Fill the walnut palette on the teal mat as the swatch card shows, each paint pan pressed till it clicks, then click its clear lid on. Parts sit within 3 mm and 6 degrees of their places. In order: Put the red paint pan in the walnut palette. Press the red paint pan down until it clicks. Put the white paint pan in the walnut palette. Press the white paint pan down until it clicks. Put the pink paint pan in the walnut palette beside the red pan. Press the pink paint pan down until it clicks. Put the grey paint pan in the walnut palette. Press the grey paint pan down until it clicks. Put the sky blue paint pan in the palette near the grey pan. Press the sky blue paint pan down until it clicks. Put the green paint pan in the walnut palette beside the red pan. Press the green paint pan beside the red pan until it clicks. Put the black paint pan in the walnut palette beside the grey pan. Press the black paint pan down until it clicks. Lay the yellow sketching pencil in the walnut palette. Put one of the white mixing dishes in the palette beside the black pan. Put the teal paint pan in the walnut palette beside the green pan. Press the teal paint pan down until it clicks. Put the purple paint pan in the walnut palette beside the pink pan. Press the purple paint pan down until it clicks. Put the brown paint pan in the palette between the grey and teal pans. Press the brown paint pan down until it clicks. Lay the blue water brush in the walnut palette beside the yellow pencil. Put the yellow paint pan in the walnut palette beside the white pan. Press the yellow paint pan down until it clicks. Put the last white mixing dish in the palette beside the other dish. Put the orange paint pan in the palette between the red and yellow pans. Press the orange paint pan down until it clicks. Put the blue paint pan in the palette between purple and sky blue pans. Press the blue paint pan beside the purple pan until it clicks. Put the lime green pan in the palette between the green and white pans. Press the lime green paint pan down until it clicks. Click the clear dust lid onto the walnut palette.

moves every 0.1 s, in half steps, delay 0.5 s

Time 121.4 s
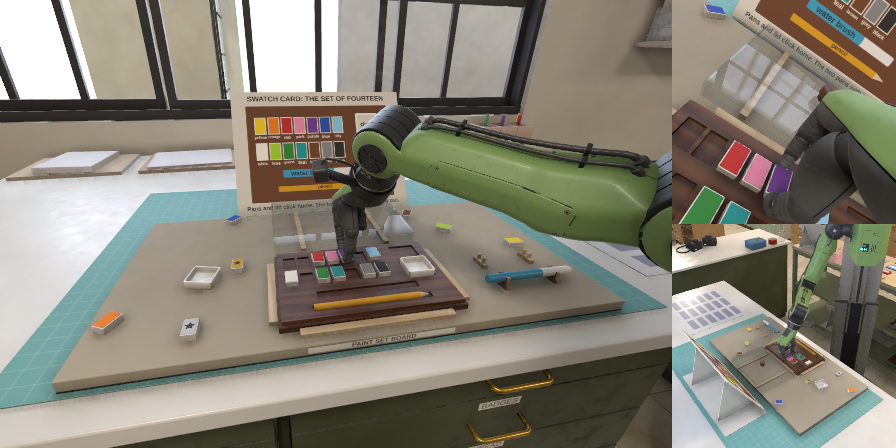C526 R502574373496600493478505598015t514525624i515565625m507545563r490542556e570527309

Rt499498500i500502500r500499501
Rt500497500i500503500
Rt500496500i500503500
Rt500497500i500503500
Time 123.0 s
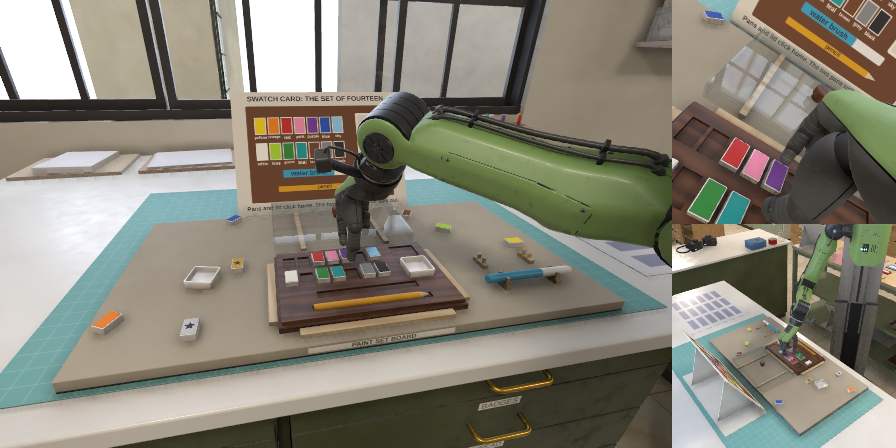C526 R504570368495600493480506598022t515521624i515572625m506543573r490540565e574527307

R500494497i500503501
R498474496498502496500i500503501
R497472497i500502501
Ri500500501
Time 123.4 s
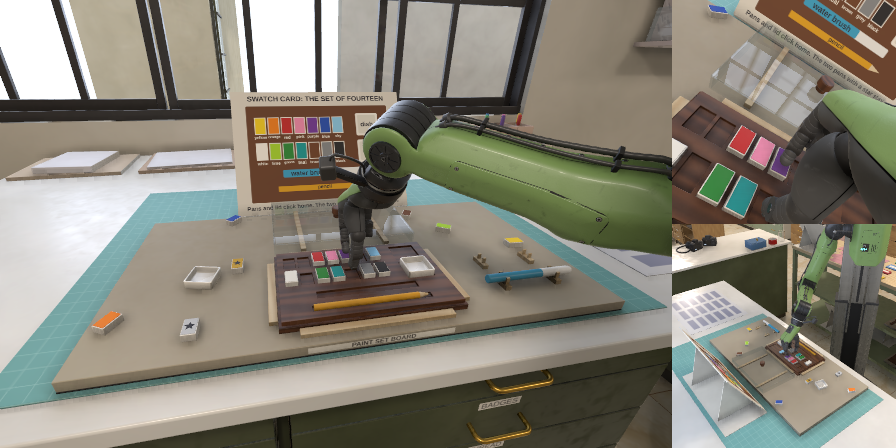C526 R504572367493599492480506598021t515521624i515570624m506543574r490540566e574527305

Ri500499500
hold
R502498507500502500500
R520492538503512497500
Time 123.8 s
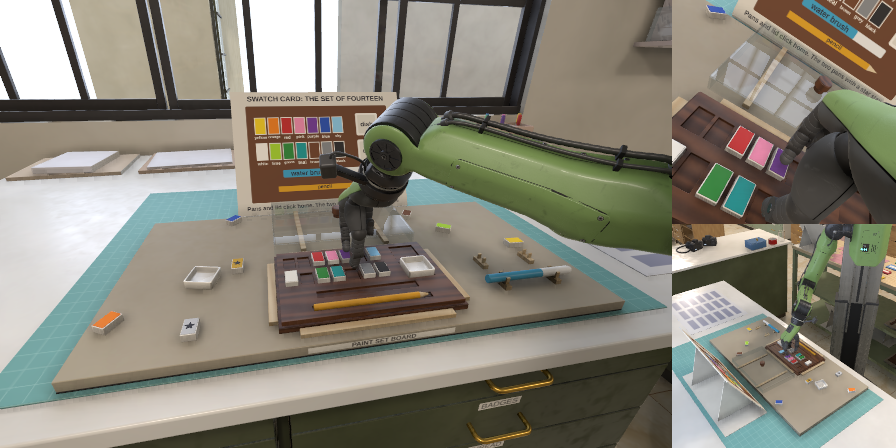C526 R504570367494600492481507598022t515521624i515572625m506544574r490540566e575527306

R541484572506522492500
R552486594508526491500
R555490599508524491500
R558494602511522491500
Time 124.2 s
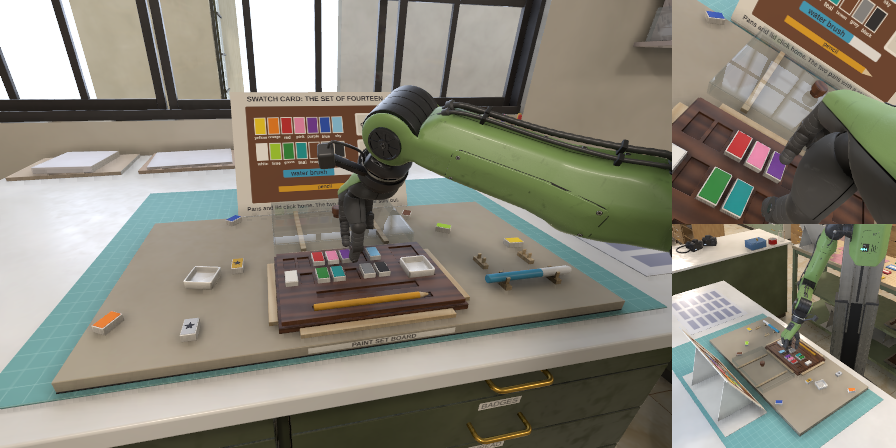C526 R504568366494600492481507598022t515521624i515572626m506544574r490540566e574527306

R561492601511522491500
R562494600509522492500
R565496600508522494500
R566502598508522496500
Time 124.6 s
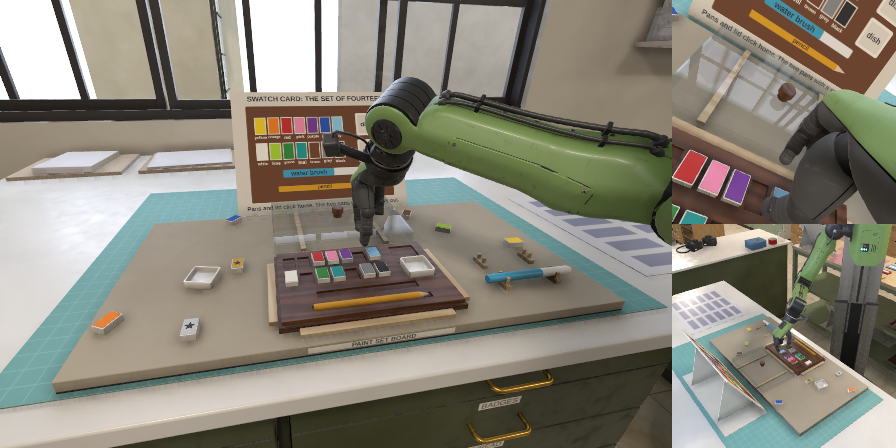C526 R511566378498600496494504600022t515521624i515572626m506544575r490540566e575523314

R566508593507522498500
R560530580503522503500
R549548563499522507500
R530554536498516509500
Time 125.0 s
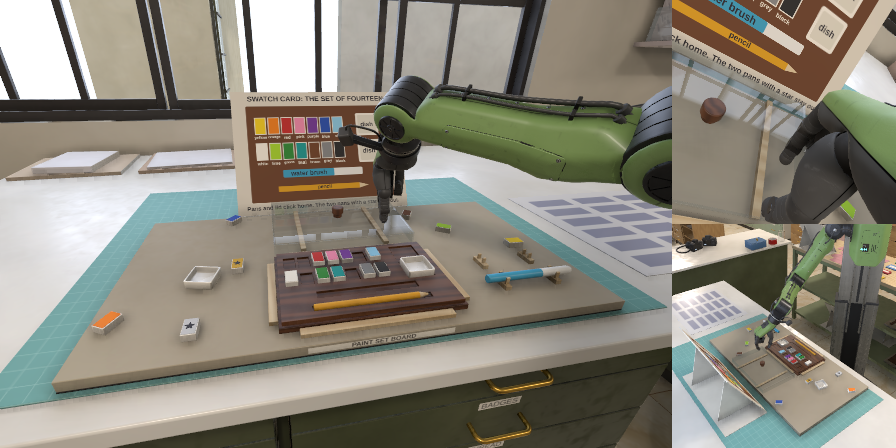C526 R522565399503600502510498600022t515521624i515572626m506544575r490540566e575517325

R514544514498510509500
R504526501
R503508497500502503500
R501500498
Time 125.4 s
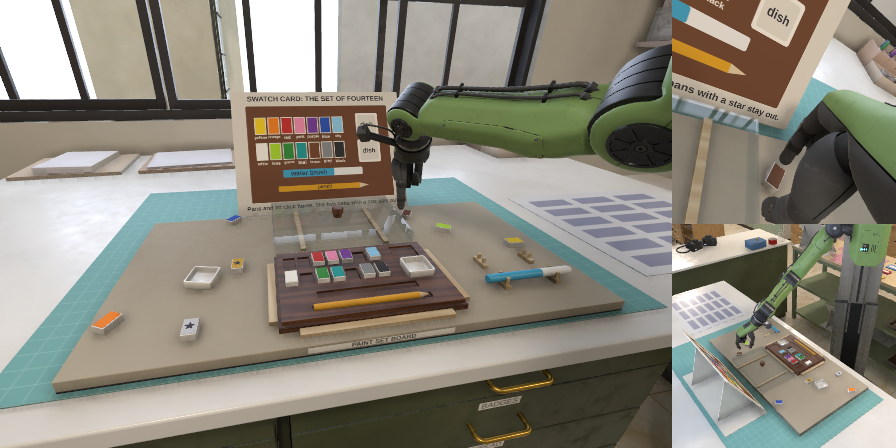C526 R535568418505600505525494597022t515521624i515572626m506544575r490540566e572512333

hold
hold
Rt501505500i500495500
hold
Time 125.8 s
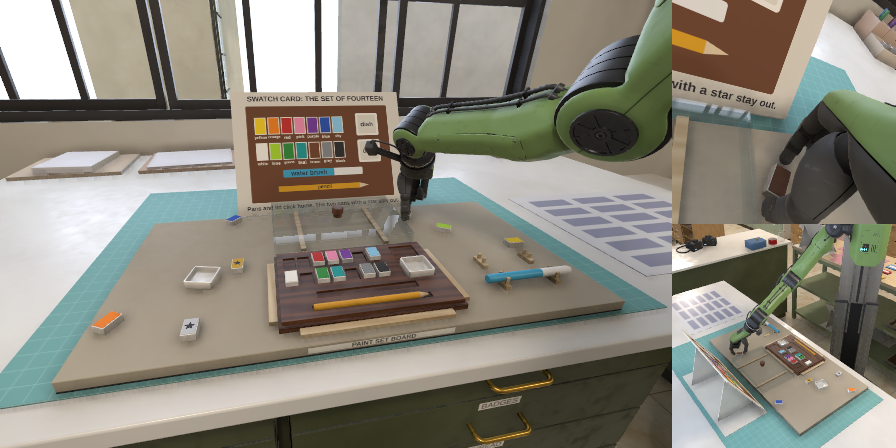C526 R538577423500600502534498594022t515521624i515572626m506544575r490540566e566510336

Rt500505500i499494500
Rt500504500i500495500
Rt500502499i500496499
Rt500507498i501492498m500500498r500500499
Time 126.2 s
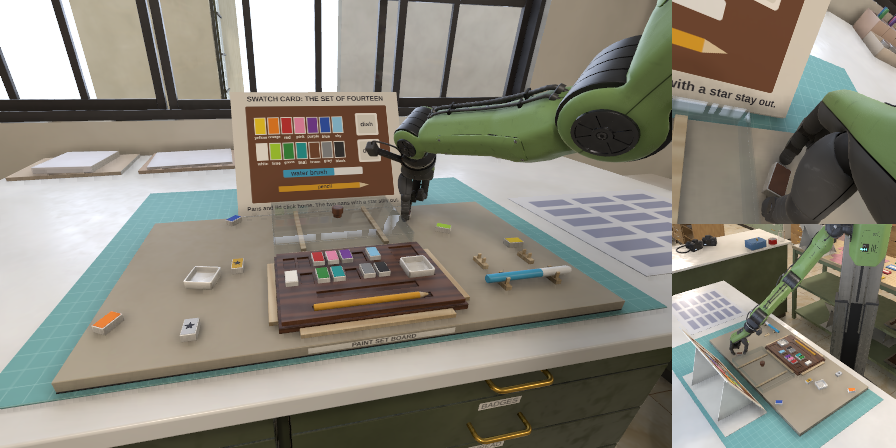C526 R539578423500600503534498594022t515521624i515572626m506544575r490540566e567510336

Rt501512497i502488496m500500497r500500497
Rt501514497i502488497m500500497
R500496497i501488497m500500497r500500497
R498478496503496497500i501488497m500500497r500500497
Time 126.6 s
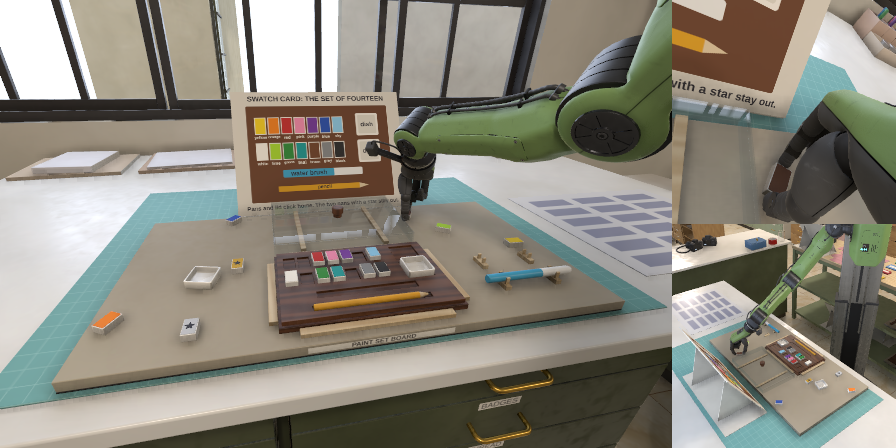C526 R539577423500600503534497594016t515525625i515568626m506544575r490540566e567510336

R493456489507490495500m500500497
R481442470508486494500m500500497r500500497
R467444446505482494500
R453460426503480497500m500500497r500501497
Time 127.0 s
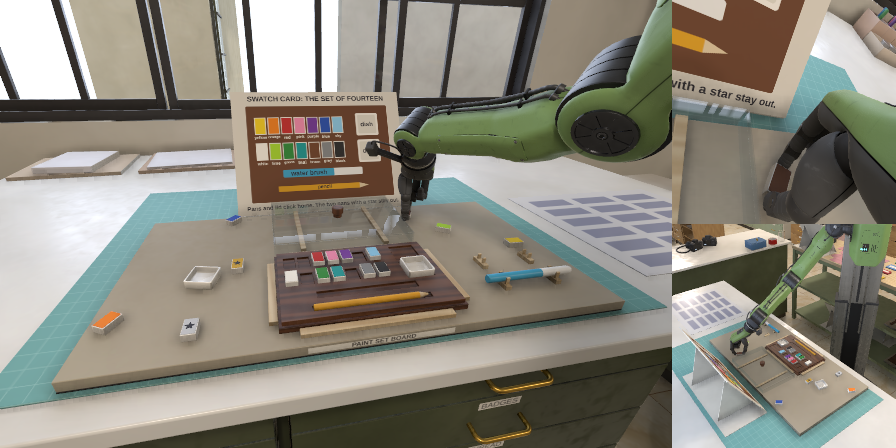C526 R539578423500600503534497594014t515526624i516566625m506544572r490540563e567511336

R446478415497480500500
R444494408495480503500m500500497r500501498
R444502408493482505500
R446508407492482506500
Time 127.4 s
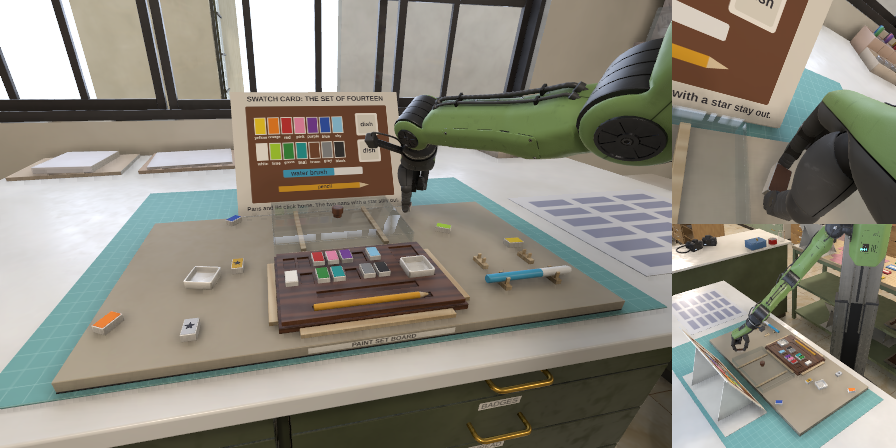C526 R537570420502600507528493596014t515526624i515566625m506544568r490540560e573511334

R447508405491482508500m500501498r500502499
R450508405491482508500
R450508405491482511500
R451510403491480511500
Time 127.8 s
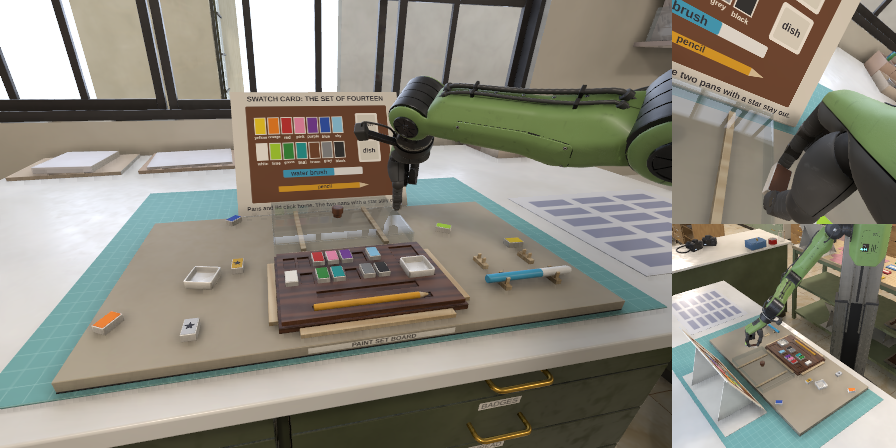C526 R528564404502600507515493599014t515526624i515566625m506544565r490541557e579515327

R453512405491480511500
R458520414492478509500
R463526429494480508500
R477520456496486505500
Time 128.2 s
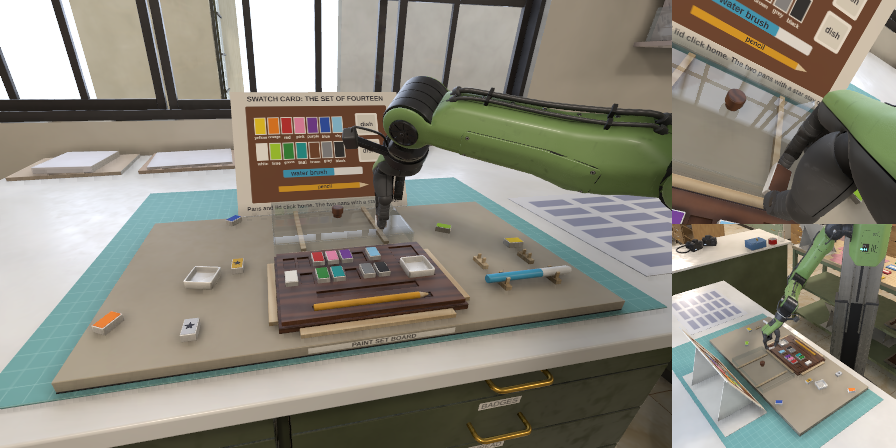C526 R518565385496600502502499600014t515526624i515566625m506545563r490543556e581520317

R488508480
hold
hold
R498512499499500502500
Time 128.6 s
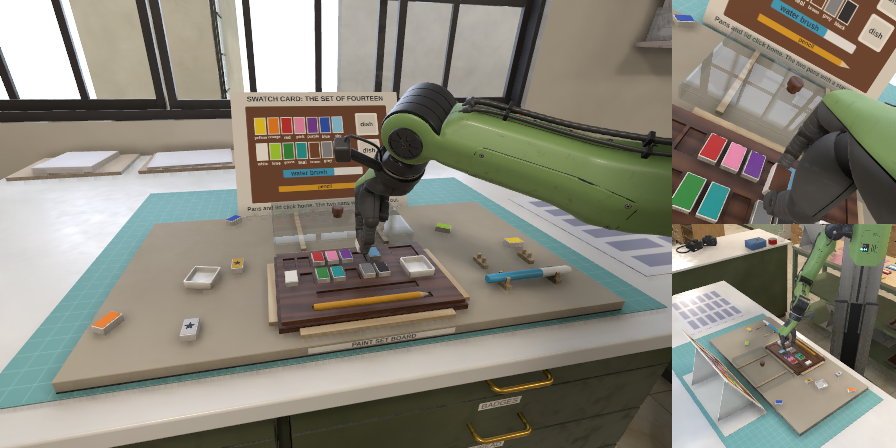C526 R508567366490599495488504599015t515526624i515566625m506545562r490543556e580526306

R498520496499498502500
R498522496
R498514499
R500508503
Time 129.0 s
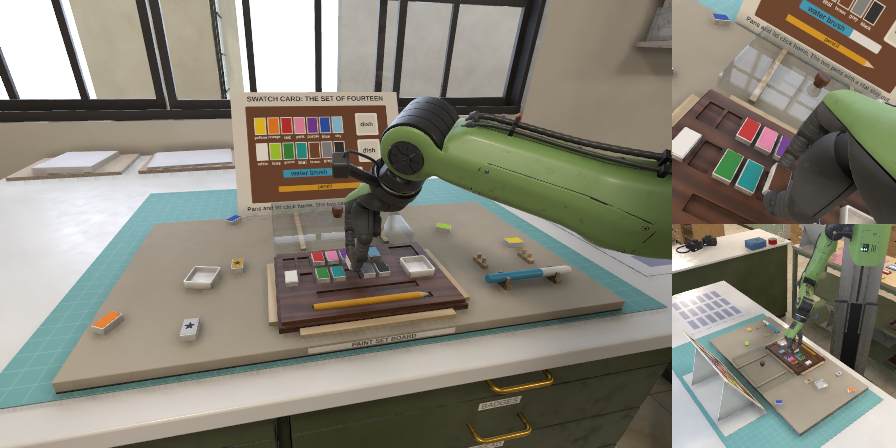C526 R505570361488599492481505598015t515526624i515566625m506545562r490543556e580527301

R500504506
R502502507
R502502507
R503502505
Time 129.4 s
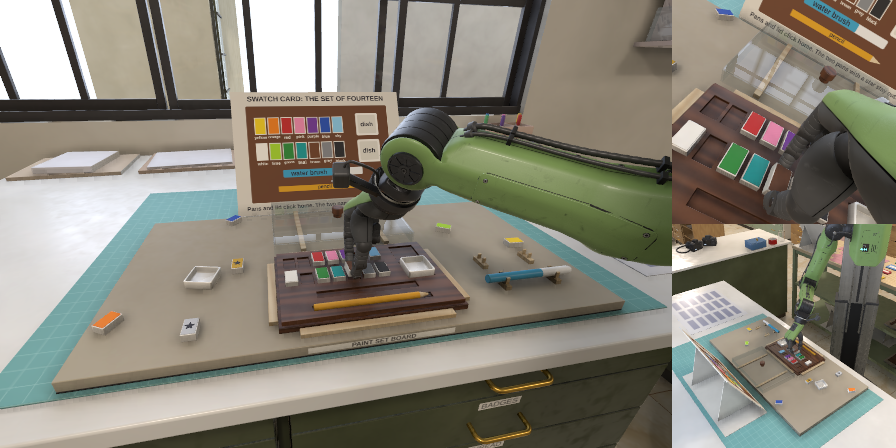C526 R505573360487599492480506598015t515526624i515566625m506545562r490543556e579528300

R503500503500500500500
R502500501
hold
Rt499510498i501491498
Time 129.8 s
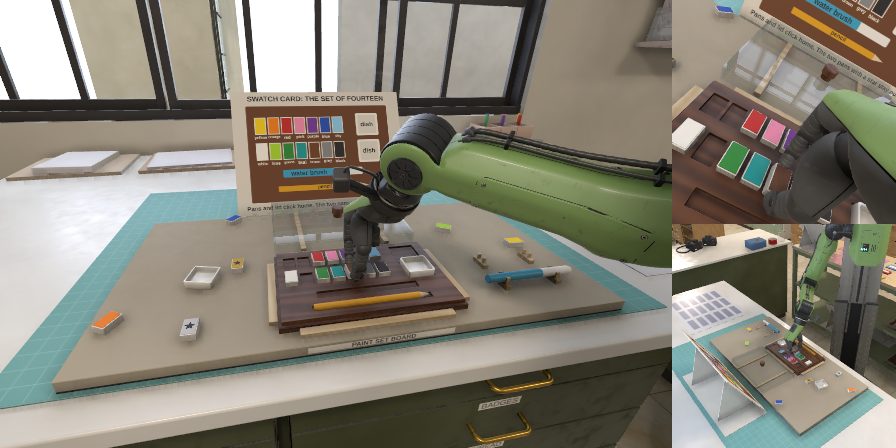C526 R505574361487599492480506598015t515526624i515566625m506545562r490543556e579528300

Rt500503499i501497499
Rt500499500i500501500
Rt500498500i500502500
Rt500497500i500504500
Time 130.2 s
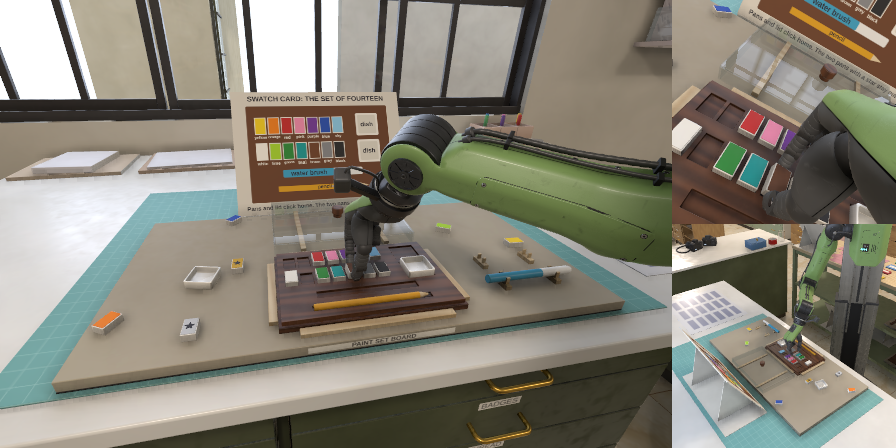C526 R505574361488599492481505598015t516526624i515566625m506545562r490543556e580527301

Rt500497500i500505500
hold
hold
R500498500
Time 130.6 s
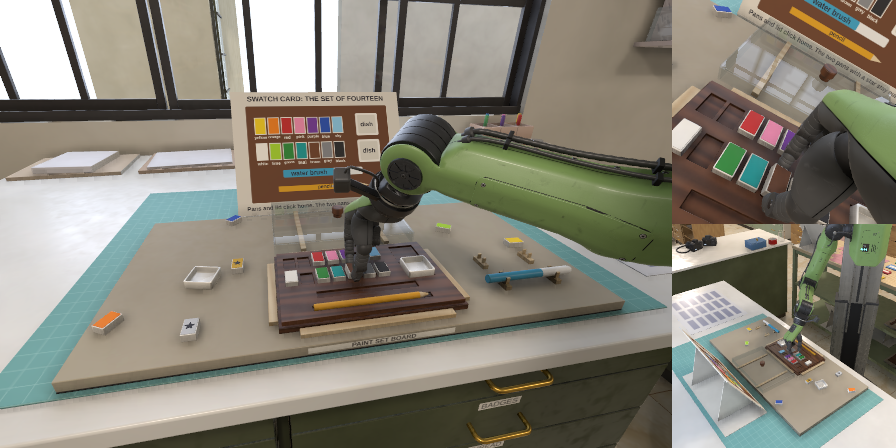C526 R505574361488599492481505598017t516524625i515566625m506545562r490543556e579527301

R500486500501500498500i499503500
R500474494500502500500
R502476470499504510500m500499502r500499502
R506488450497506516500t500501500m500499506r500499505
R507502458497504513500i501499500r500499505
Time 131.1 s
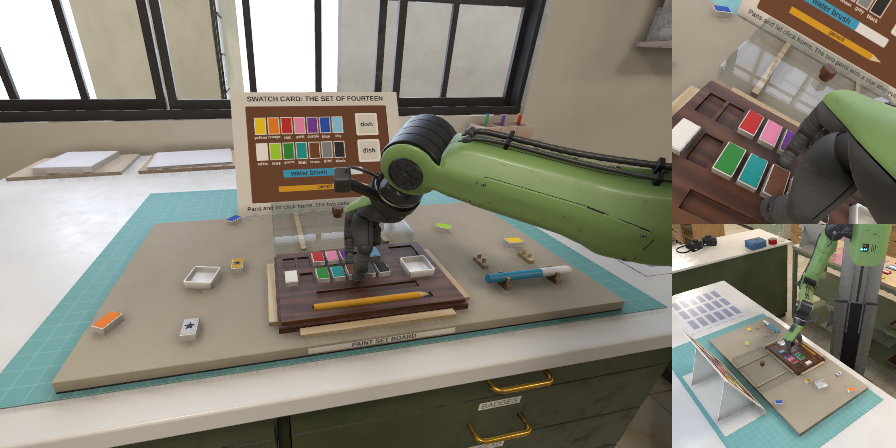C526 R505574361488599492481505598022t515521625i515570625m506545562r490543556e580527301

R504512483m500500506r500499505
R500524500499500502500m500500506r500499505
R499530504m500500505r500499504
R500522503m500500502r500499503
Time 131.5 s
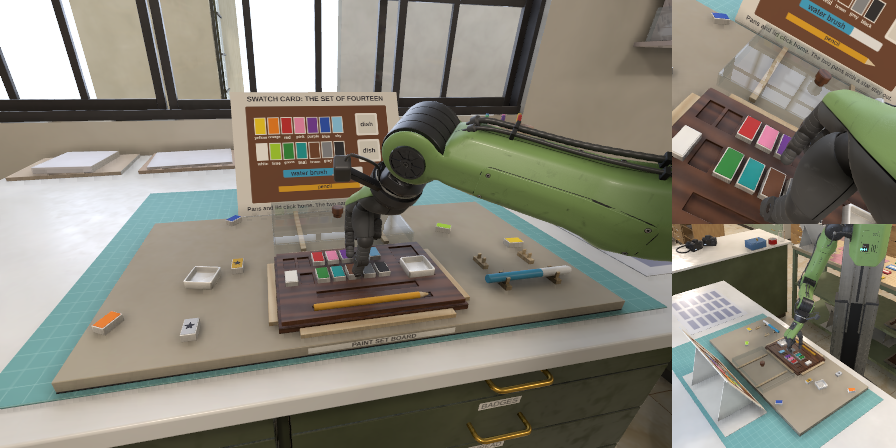C526 R505570359485599492482505598023t515521625i514573625m506545563r490543556e581527300

R501516498i500503502m500500502
R500494497i499505502
R500474497498502496500
R498472499
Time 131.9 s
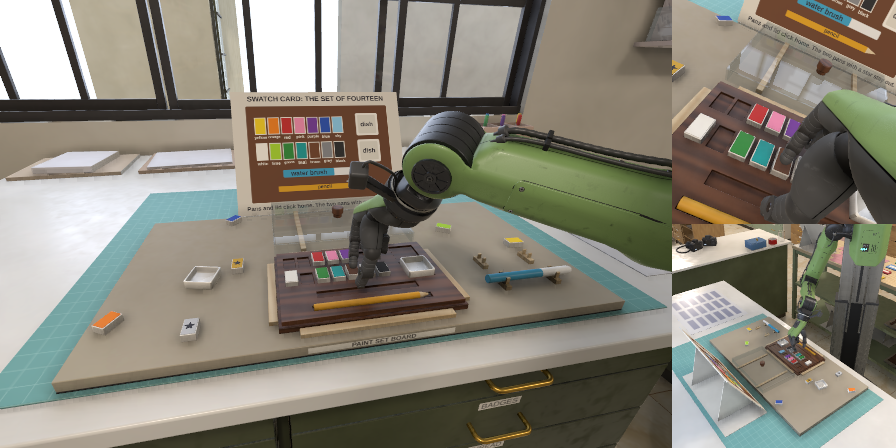C526 R506572354479597491483505598021t516521625i515571625m506544571r490541563e585527296

Ri500500499
hold
Ri500499500
B500500499
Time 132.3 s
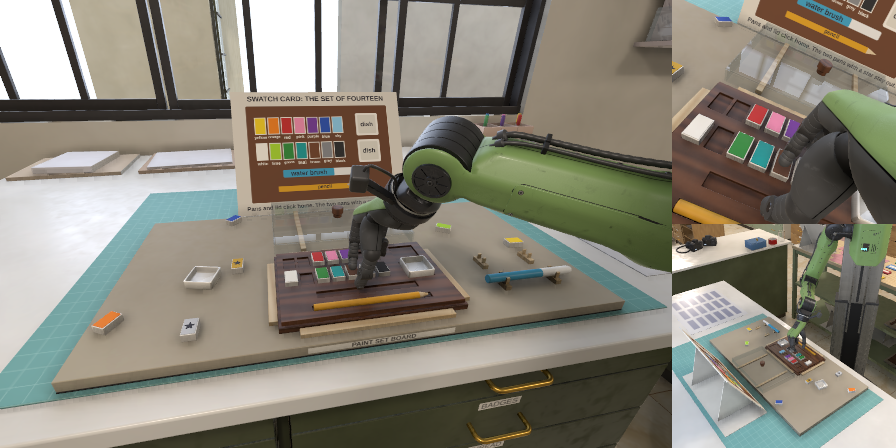C526 R507572355479597492483505598021t516521625i515570625m507543574r490540566e585527296

Ri500499500 B500500489
B500500471
B500500456
R504500498 B500500452
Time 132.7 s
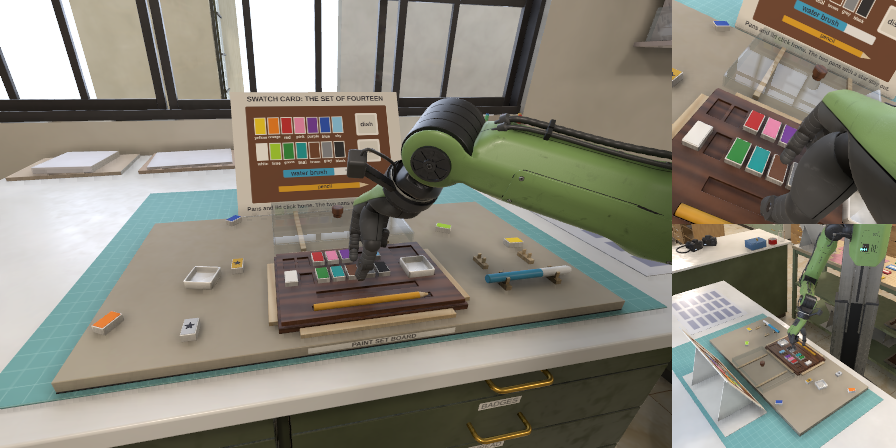C526 R507568354480598492484505599022t516521625i515573625m507544574r490540566e585527297

B500500461
R500500500 B500500479
hold
R494500500
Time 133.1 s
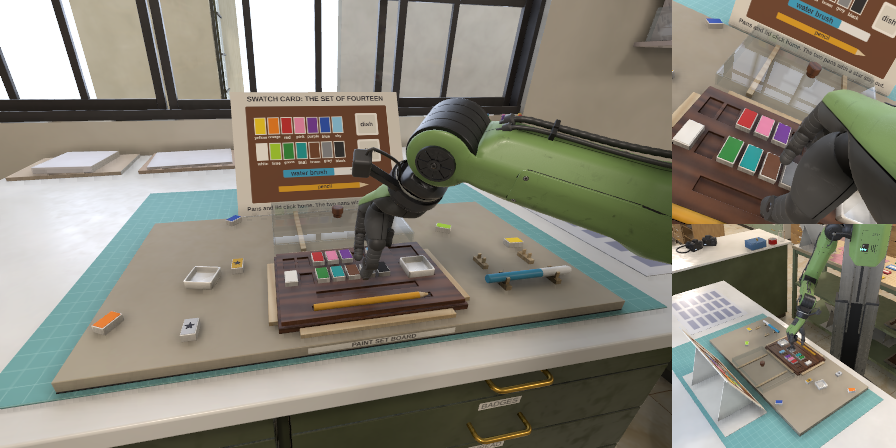C526 R510568356480598492487505599022t516521625i515572625m507544574r490540566e587527296

R497500500
hold
hold
hold
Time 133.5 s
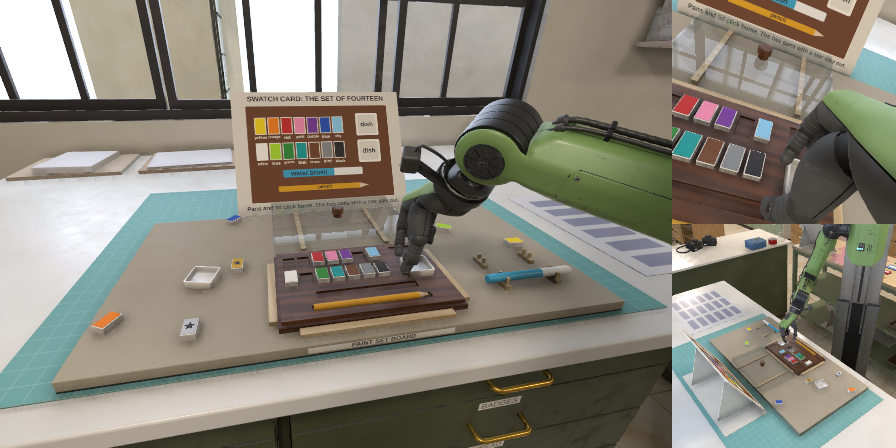C526 R524568359479598495498505600022t516521625i515572625m507544574r490540566e594527291

hold
R538490501508498499500t499504500i500497500
R578482501516496500500t499506500i500495500
R605486500517494499500
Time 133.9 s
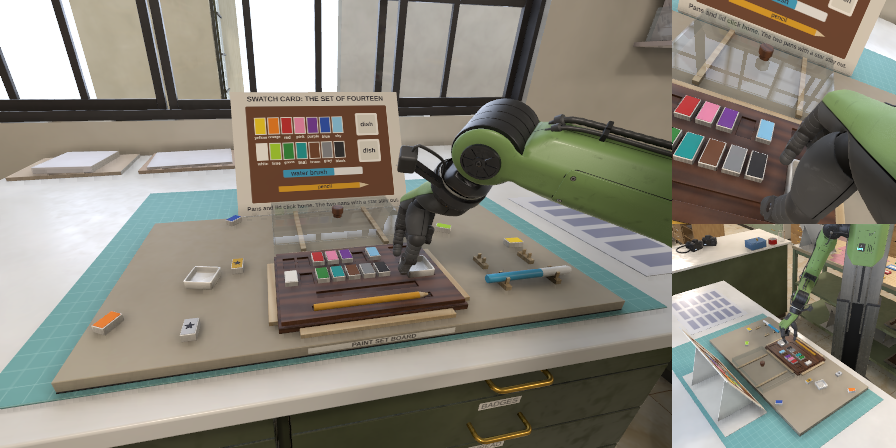C526 R523568359479598494498505600022t516521625i515572625m507544574r490540566e593527291

R608496503511494493500t500505499i500496499
R608504505506494490500t501514497i501487497m500500498r500500498
R604506507502494486500t501505499i501496499m500500499r500500501
R604510507499492483500t501509498i501491498m500500497r500500498
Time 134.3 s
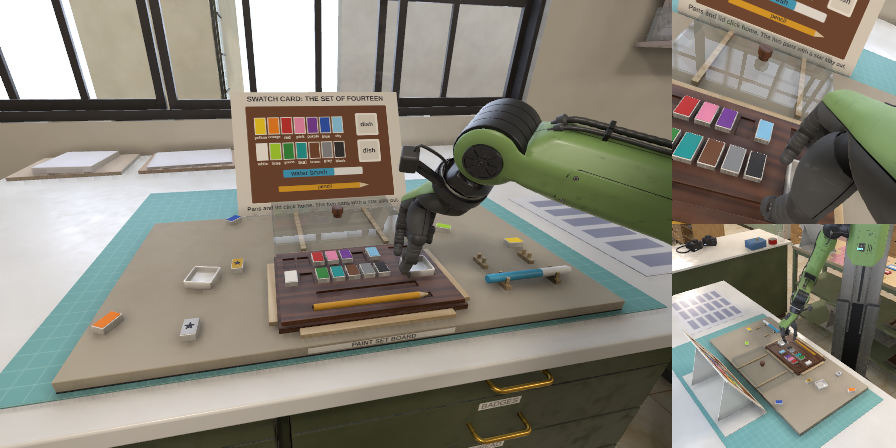C526 R525568359479598496498503600021t515522625i515571625m507544574r490540566e596526292

R603512509496492483500t499492502i499507502m500500501r500500501
R596522508493490489500i499506502r500500501
R580530508490488497500
R551536504490488505500
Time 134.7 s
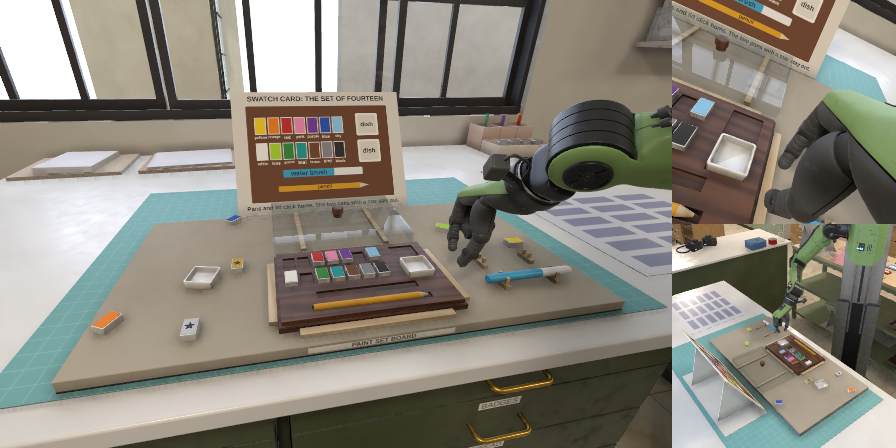C526 R548566360483598504493495600009t515530624i515564624m507544574r490540565e622508297

R526534501492492512500
R510522498497496510500
hold
hold
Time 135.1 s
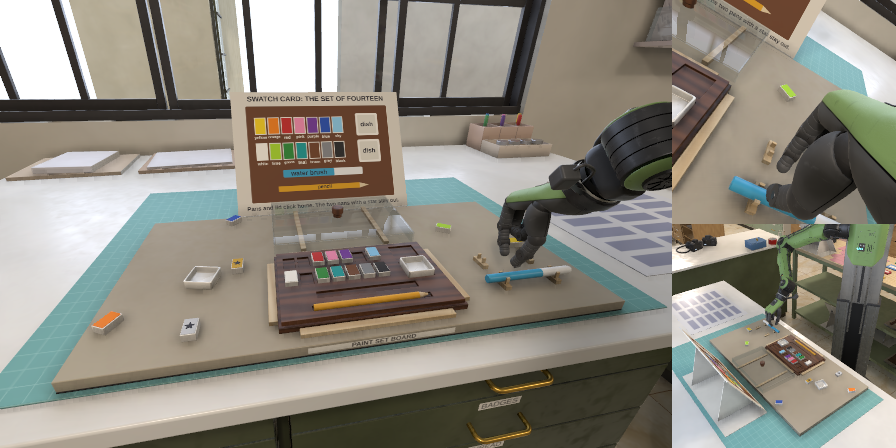C526 R569569362493600501487498599008t515531624i515564625m507543573r490540565e634484310

hold
hold
Rt500507500i500496500
Ri500495500
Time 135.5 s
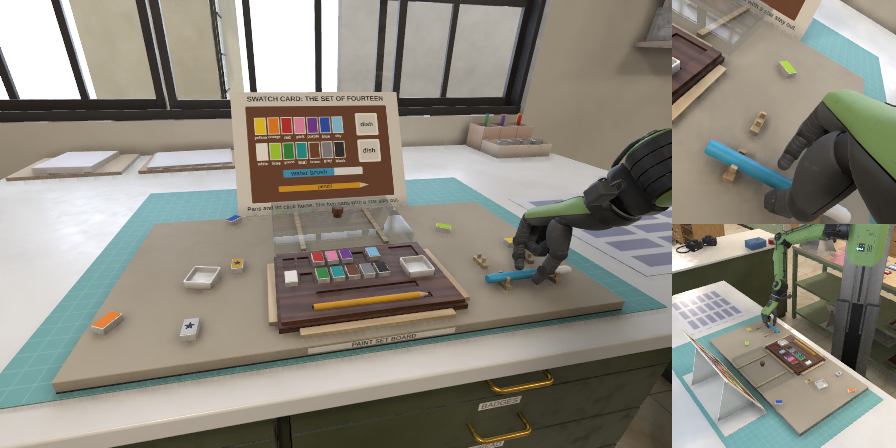C526 R576576362487599495481502598013t514527625i515566626m507544574r490540566e636480312

Rt500507500i500494500
Rt501506500i501494500
Rt500502499i500498499
Rt501507498i501494498m500500499r500500499
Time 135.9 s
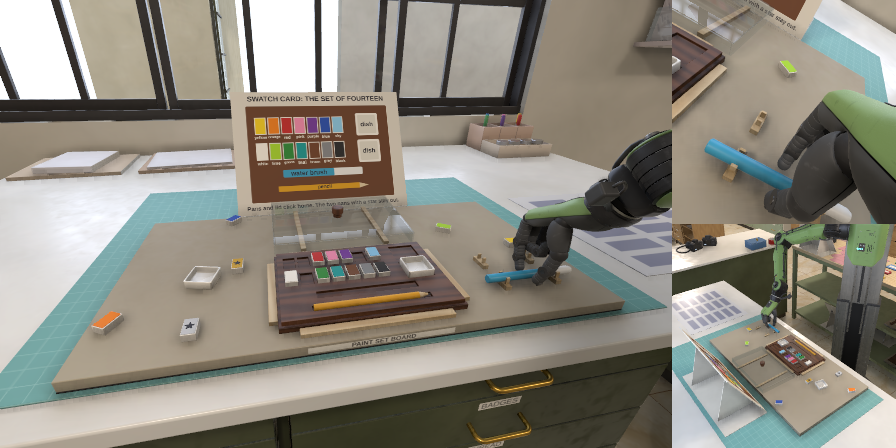C526 R576576362487599495480502598013t514527625i515566626m507544574r490540566e636480312

Rt501512496i501490496m500500497r500500497
Rt501514495i502487496
R498498499501500498500i502488496m500500497r500500497
R493484499503502490500i502488496m500500497r500500497
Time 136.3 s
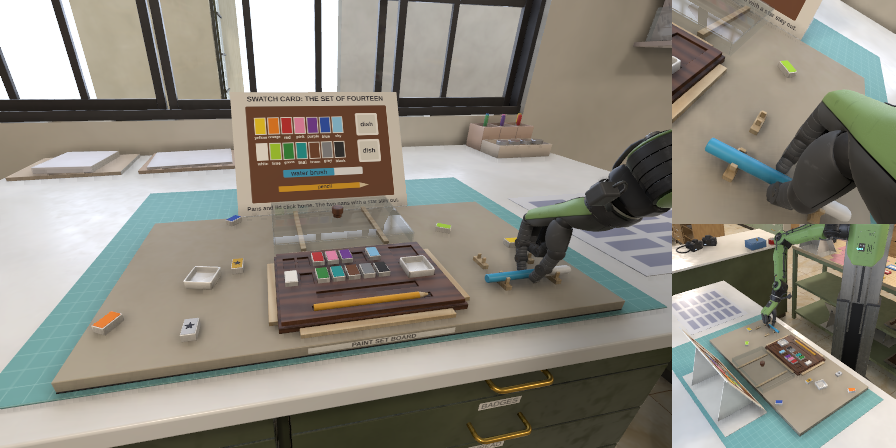C526 R576576362487599495480502598003t515534625i515561626m507544574r490540566e636480312

R481468497507502482500i502487496m500500497
R451462490510504488500m500500497r500500497
R421470482510506498500
R400480478508504506500t502512496m500500497r500501497
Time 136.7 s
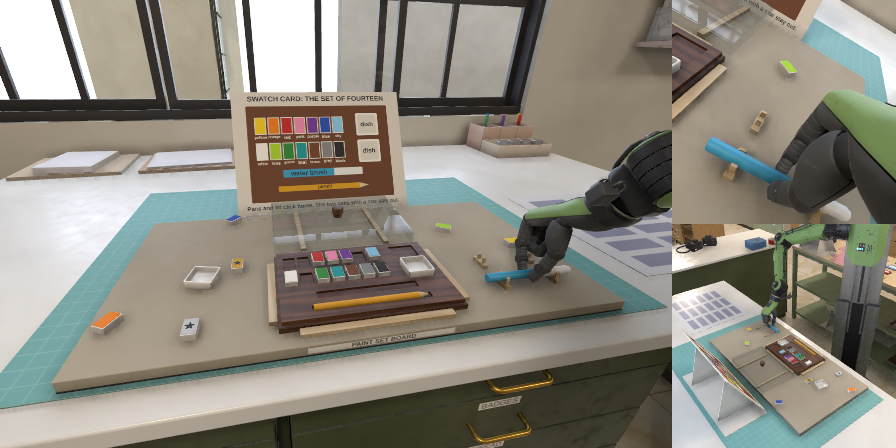C526 R576576362487599495480502598001t515536624i516559625m507544572r490540564e636480312

R393488477504502511500
R392492482501500514500
R391494483498500514500m500500497r500501498
R392496485495500512500
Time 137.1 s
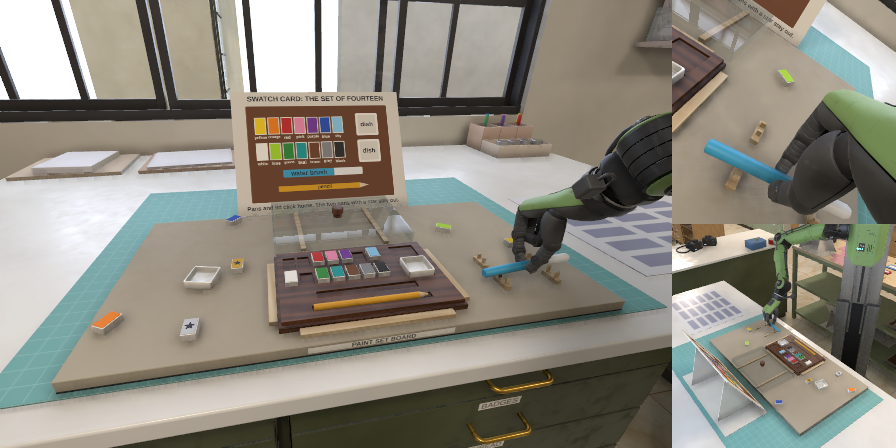C526 R572571361495600500482499598000t515536624i516559625m507544568r490540561e635481312

R392496482494498510500
R392496482491496508500m500501499r500501499
R394500483489494507500
R397508486486494501500
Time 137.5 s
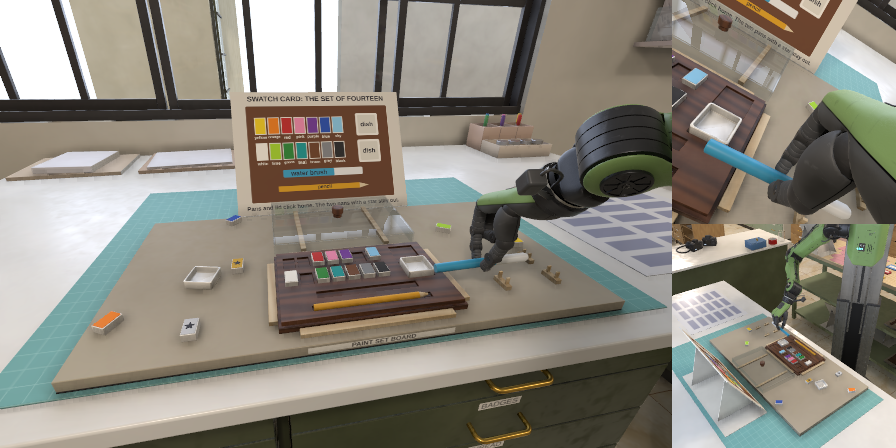C526 R551568357489599504485495599001t515536624i516559626m507544566r490541558e624505297

R408514488483492499500
R441510492487494497500
R475504495
hold
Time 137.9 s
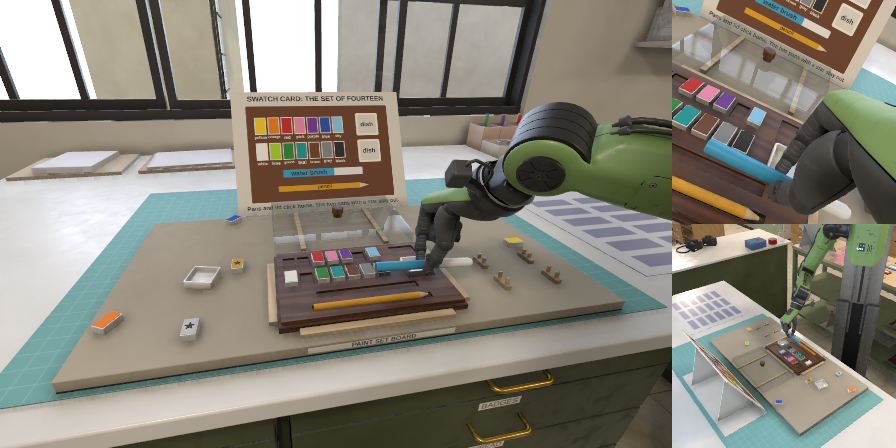C526 R528567354482598499484498599001t515536624i516559626m507544563r490542556e603523288

hold
hold
hold
R499500502
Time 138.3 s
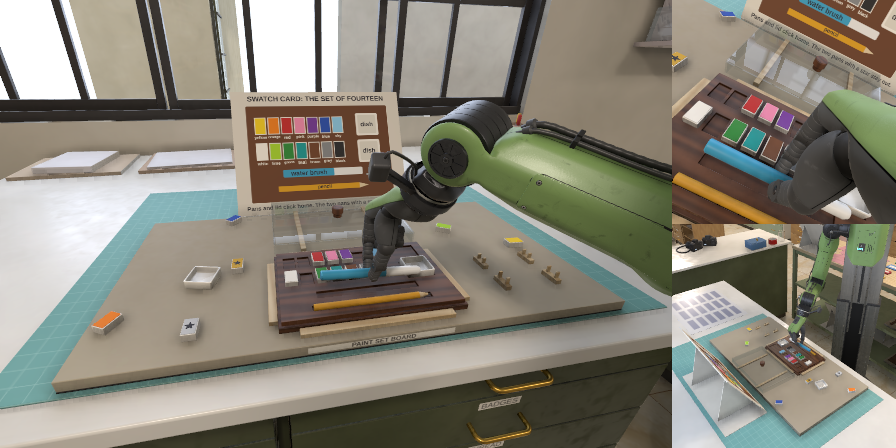C526 R510569351483598488479508597001t515536624i516559626m507545563r490543556e581531286

R502500501
hold
hold
hold
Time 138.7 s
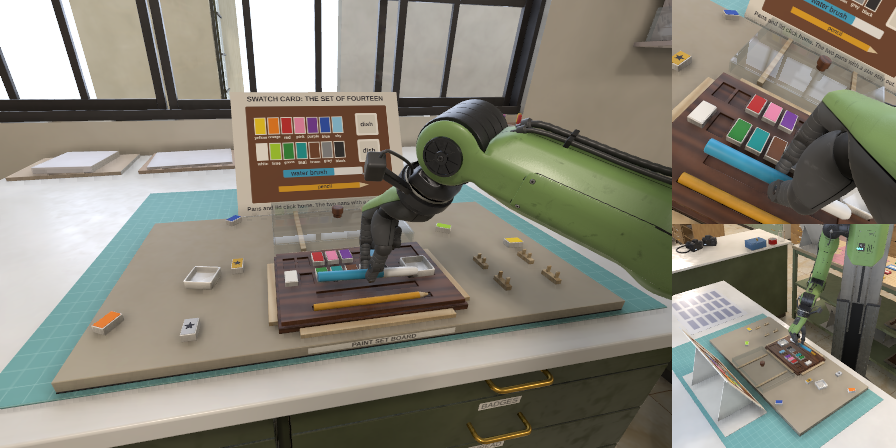C526 R510569351483598488479508597001t515536624i516559626m507545563r490543556e580531285

R500510500497504500500
R502520501494506500500
R502522501
R502518501
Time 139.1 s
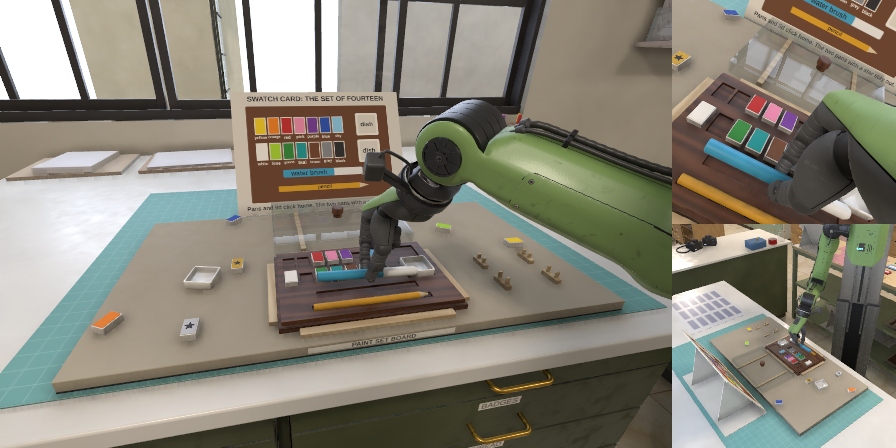C526 R510569351483598488479508597001t515536624i516559626m507545563r490543556e580531286

R500512500
R500508500
hold
hold
